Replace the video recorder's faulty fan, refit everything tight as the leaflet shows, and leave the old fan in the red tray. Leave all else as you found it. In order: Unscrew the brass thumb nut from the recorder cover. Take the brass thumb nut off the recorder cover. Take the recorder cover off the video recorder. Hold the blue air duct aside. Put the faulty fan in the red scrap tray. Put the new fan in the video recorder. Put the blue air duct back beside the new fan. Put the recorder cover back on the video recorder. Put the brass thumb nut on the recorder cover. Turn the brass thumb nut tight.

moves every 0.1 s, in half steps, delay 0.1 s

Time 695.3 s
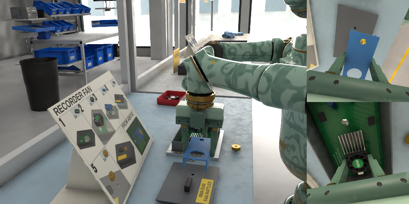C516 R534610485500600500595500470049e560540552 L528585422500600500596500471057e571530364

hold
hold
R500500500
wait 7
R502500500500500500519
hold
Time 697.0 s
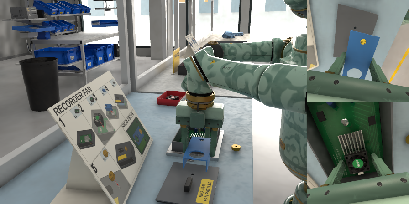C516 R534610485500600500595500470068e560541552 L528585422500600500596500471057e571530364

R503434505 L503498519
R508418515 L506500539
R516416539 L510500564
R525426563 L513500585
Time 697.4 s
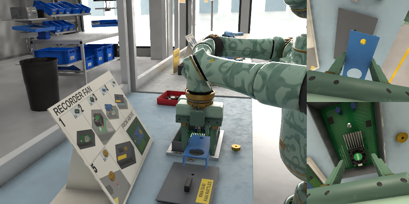C516 R535600486500600500595500470068e561533554 L528585425500600500596500471057e568530366

R531452584 L515500598
R537474597 L516500602
R539490601 L514500601
R540496604 L514500601
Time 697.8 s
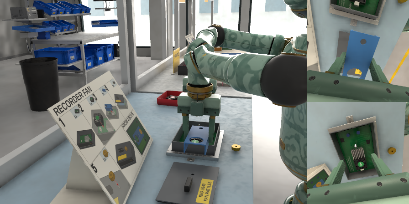C516 R541586503499600499595500470068e567525571 L530586446499600500596500471057e557527379

R540498604 L516500602
R540498604 L516500602
R540500604 L514500603502500498500
R540500604 L514504601
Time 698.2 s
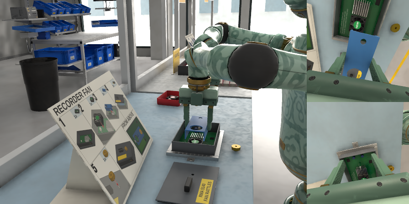C516 R549585525499600499595500470068e579524592 L533586468499600500596500471057e548524398

R540500604 L515516600
R539500601 L512530591
R537500597 L508550564
R535500588 L504562537
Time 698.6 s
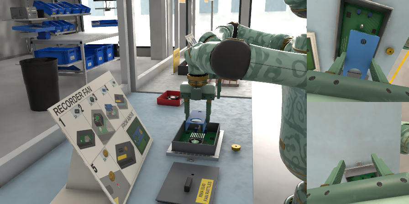C516 R557585547499600499595500470068e597525608 L536590489500600500596500471057e544525418

R526500565 L502554512
R519500544 L500540502
R509500522 L498520498
R503500507
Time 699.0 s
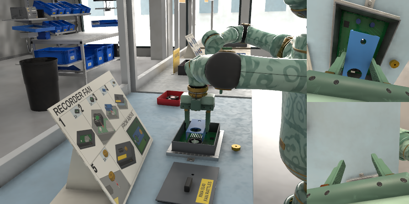C516 R562585562500600500595500470068e611528616 L536601494500600500596500471057e542532423

hold
hold
hold
L500504500
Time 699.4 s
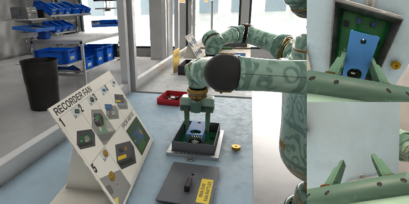C516 R562585563500600500595500470068e612528616 L536602494500600500596500471057e542533423

L500508500
L500510500
L500510500
L502510498
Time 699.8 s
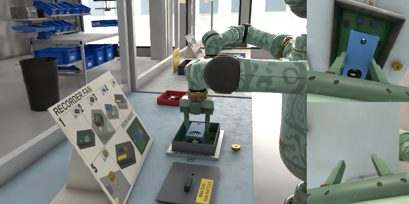C516 R562585563500600500595500470068e612528616 L536604494500600500596500471057e542534423

L502510498
L500508500
L500508500
L502510500
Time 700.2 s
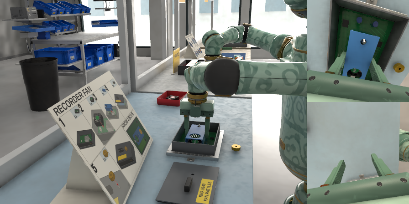C516 R562585563500600500595500470068e612528616 L536606494500600500596500471057e542536424

L502510500
L500510500
L500508498
hold
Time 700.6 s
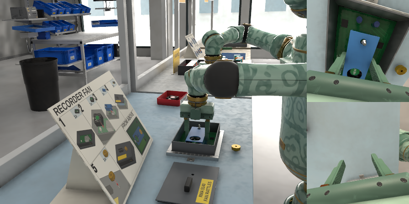C516 R563585563500600500595500470068e612528616 L536608494500600500596500471057e542537424

hold
L502500500500500500519
hold
hold
L500500500
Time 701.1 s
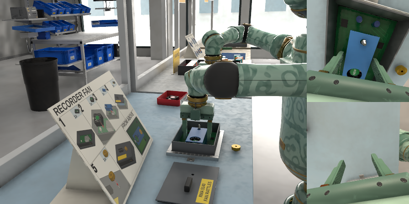C516 R562585563500600500595500470068e612528616 L536609494500600500596500471076e542538424

hold
L500486500
L502468498
L501444494
L498422488
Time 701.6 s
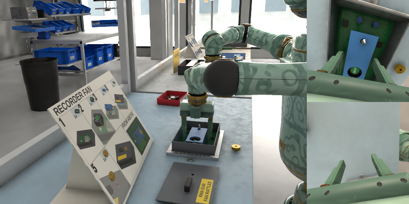C516 R562585563500600500595500470068e612528616 L536606494500600500596500471076e542536424

L493418465
L488430435498500500460
L480452410498500500460
L478474397500500500464
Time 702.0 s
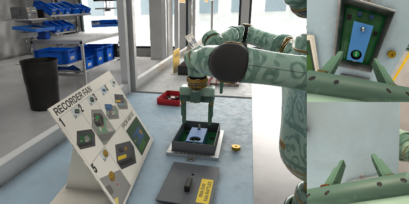C516 R563585563500600500595500470068e612528616 L535590486500600500596500471070e544525415

L477490391
L477498389
L477500391
L475500389
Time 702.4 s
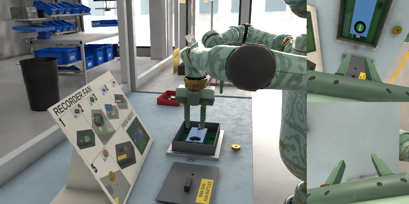C516 R562585563500600500595500470068e612528616 L530586464500600501596501471034e549525394

L475502389
L477504389
L478514395
L480526406498500502500
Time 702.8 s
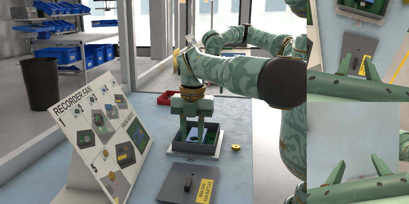C516 R562585563500600500595500470068e612528616 L525587440500600501596500471034e559529376

L486536433
L493540468
L499532492
hold
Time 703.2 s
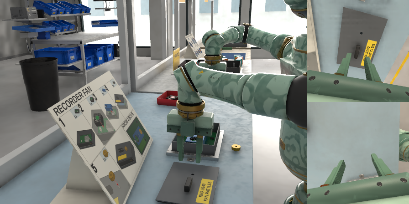C516 R563585563500600500595500470068e612528616 L522594426500600500596500471034e565534368

hold
L500502500
L500516500
L500534502e498506502
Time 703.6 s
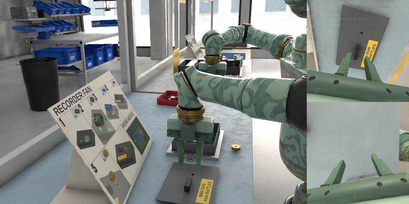C516 R563585563500600500595500470068e612528616 L522596426500600500596500471034e565535368

L500548500e495514503
L500554500
L502550500
L502538500
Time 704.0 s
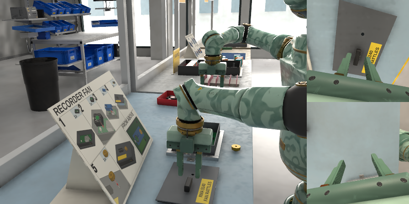C516 R563585563500600500595500470068e612528616 L522605426500600500596500471034e564539369

L502520500
hold
hold
hold
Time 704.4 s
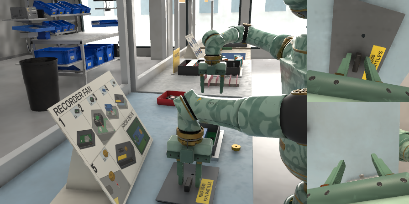C516 R562585563500600500595500470068e612528616 L522611426500600500596500471034e564541369

L500498500500500500466
hold
hold
hold
L500490500
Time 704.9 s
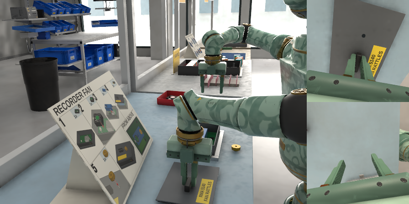C516 R562585563500600500595500470068e612528616 L522610426500600500596500471013e564541369

L500472500
L504444503
L504418511
L507412530
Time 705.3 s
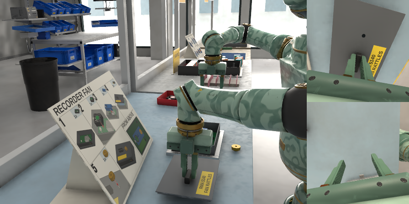C516 R562585563500600500595500470068e612528616 L522602426500600500596500471013e564539369

L513420557
L519440582
L523464597
L524484603500500498500
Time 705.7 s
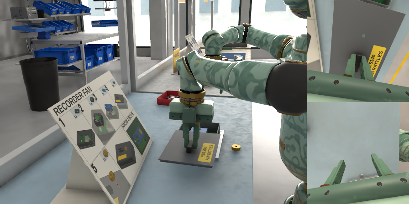C516 R562585563500600500595500470068e612528616 L525587440499600500596500471013e560530375

L524494605
L526498607
L526498607
L524500605
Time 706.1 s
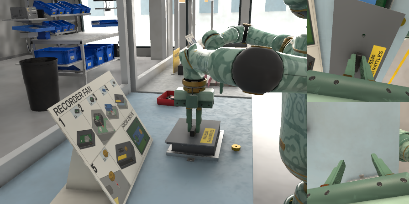C516 R562585563500600500595500470068e612528616 L530586463500600499596500471013e550526392

L524502607
L523514601
L520530590
L516540565
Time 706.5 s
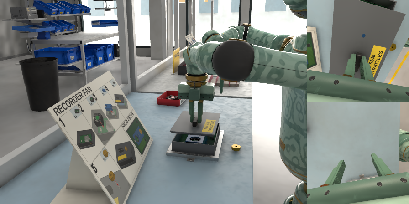C516 R562585563500600500595500470068e612528616 L534589485500600499596500471013e544524413

L507540532
L503530509
hold
hold
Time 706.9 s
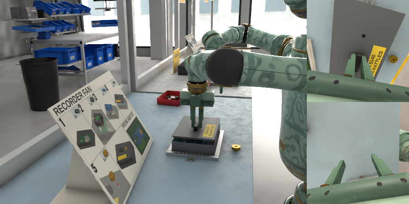C516 R562585563500600500595500470068e612528616 L536596492500600499596500471013e543529421

L500498500
hold
L500502498
L500504498
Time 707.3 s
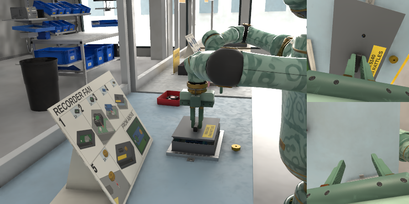C516 R562585563500600500595500470068e612528616 L536596492500600500596500471013e543530421

L500508500
L500508500
L500508500
L500506500502500500500
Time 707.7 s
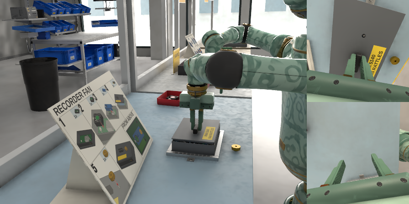C516 R562585563500600500595500470068e612528616 L535598492500600500596500471013e543531421

L502508500
L502510500
L502510500
hold
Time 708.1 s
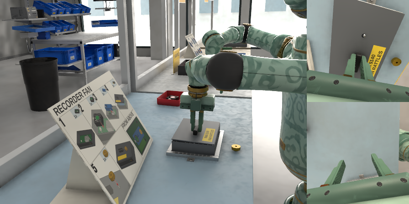C516 R563585563500600500595500470068e612528616 L535600492498600501596502471013e542532421

hold
hold
L500502500
L500496500
L500492500
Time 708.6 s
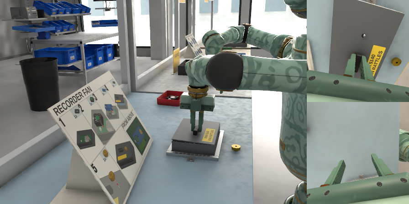C516 R563585563500600500595500470068e612528616 L535599492498600500596502471013e542532421

L502492500
R502498500 L502492498
L502498498500500500500
L502504500
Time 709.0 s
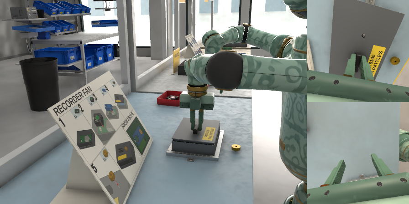C516 R563585563500600500595500470068e612528616 L536598492500600500596500471013e542531421

L502508500
L500508500
L502506498
hold
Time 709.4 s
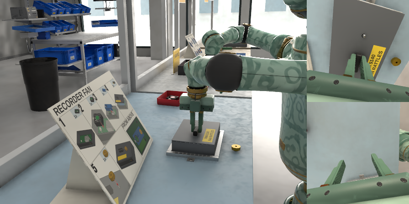C516 R563585563500600500595500470068e612528616 L536600492500600500596500471013e542532421

hold
L500500500
hold
L500502500500500500521
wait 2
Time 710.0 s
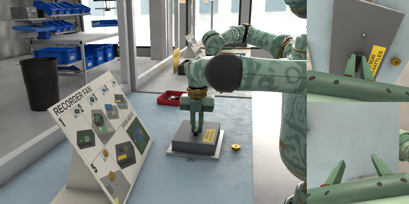C516 R563585563500600500595500470068e612528616 L536601492500600500596500471022e542533421

hold
L502490500
L500476500
L505458497500494500500
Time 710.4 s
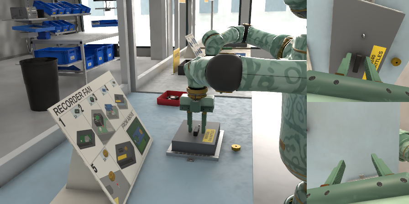C516 R563585563500600500595500470068e612528616 L536600492500600500596500471034e542532421

L515442492500482500500
L534442487500460500500e514434488
L556460480498432500500
L569478474498414498506
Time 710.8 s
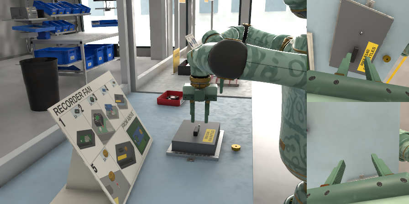C516 R562585563500600500595500470068e612528616 L539590490500600501599500486034e544523419

L573492471500406498500
L573500471500406498500
L575506471498406498500
L573520475498412498500
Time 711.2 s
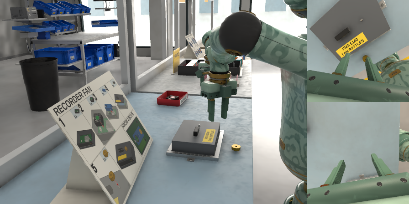C516 R562585563500600500595500470068e612528616 L554587485499600501587500550040e549509417

L560538479498426498500
L543548483501448496500
L520544491500476498500
L507530497
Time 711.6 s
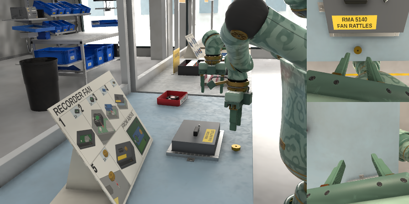C516 R563585563500600500595500470068e612528616 L566594481500600500548500588040e552502420

L502512500
hold
hold
L500516500
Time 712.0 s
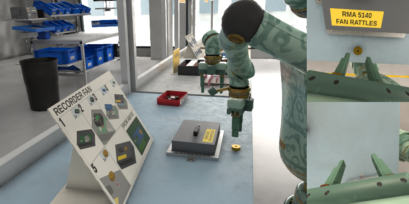C516 R563585563500600500595500470068e612528616 L567598481500600500546500589040e551504422

L500534500
L502548500
L502552502
L502548500
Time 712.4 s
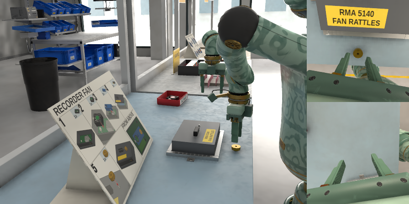C516 R563585563500600500595500470068e612528616 L567604481500600500546500589040e549508424

L502536500
L502518500
hold
hold
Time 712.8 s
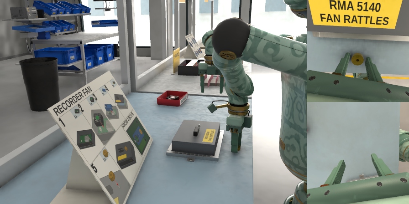C516 R563585563500600500595500470068e612528616 L567612481500600500546500589040e547514427

L500498498502500500482
hold
L500500500
hold
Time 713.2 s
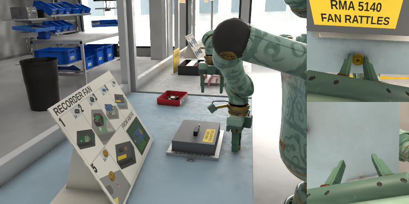C516 R563585563500600500595500470068e612528616 L567612481500600500546500589027e547514426

L500496500
L500480500500500500492
L500460500
L495432503498494500500
L486412512498486500500
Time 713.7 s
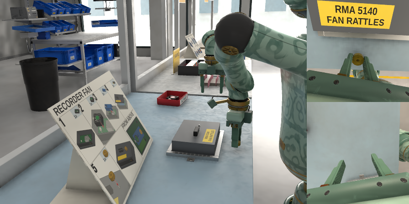C516 R563585563500600500595500470068e612528616 L567606481500600500545500589027e548511425

L469412530500468500500
L450422545500452500500
L434446558500434500500
L426470569500424500500
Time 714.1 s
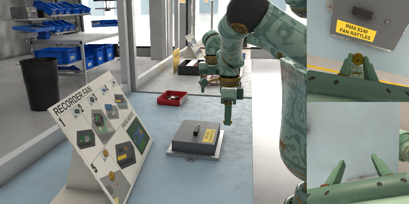C516 R563585563500600500595500470068e612528616 L559589488500600500519500598027e554499424

L422488573500422500500
L427496567500428500500e493524556
L444500550502444502500e484536534
L463500531502462502500e485532518
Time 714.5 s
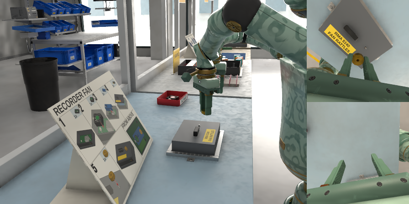C516 R563585563500600500595500470068e612528616 L543586502501600500465501594027e555500437

L483500516502480502500e492518511
hold
hold
hold
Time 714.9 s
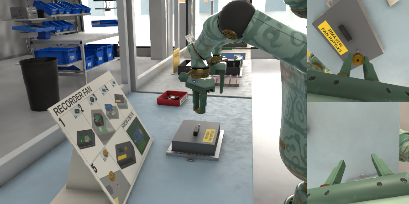C516 R563585563500600500595500470068e612528616 L540586505500600500453500588027e553504440

hold
hold
L500516498
L500534498
L502544500
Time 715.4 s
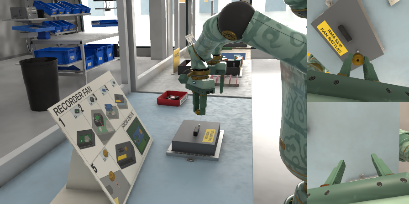C516 R563585563500600500595500470068e612528616 L540589505500600500453500588027e552505440

L502544500
L502532500
L502520500500500500500
L502512500
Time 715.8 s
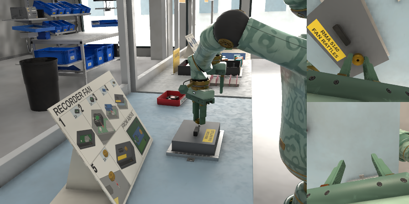C516 R563585563500600500595500470068e612528616 L540597505500600500453500588027e551510441

L500510500
hold
hold
L500500498500544500500
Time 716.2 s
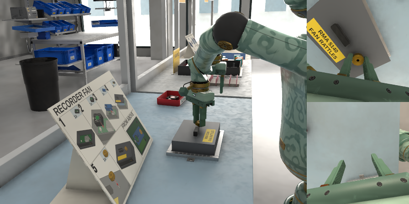C516 R563585563500600500595500470068e612528616 L540599505500600500453500588027e550511442

L500500498502590500500
L500500498502608500500
L500500500502610502500
L500500500502610502500
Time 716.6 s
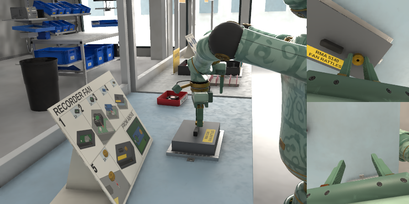C516 R563585563500600500595500470068e612528616 L540599505500600500514500599027e547517439

L500500500502608500500
L500500500502608500500
L502500500502608502500
L502500500502608500500
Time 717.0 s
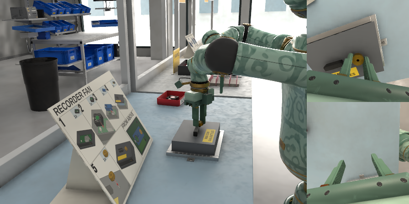C516 R563585563500600500595500470068e612528616 L540599505500600500581500558027e544525436

L502500500502606500500
L502498500502608500500
L502498500502608500500
L500498500504608503500
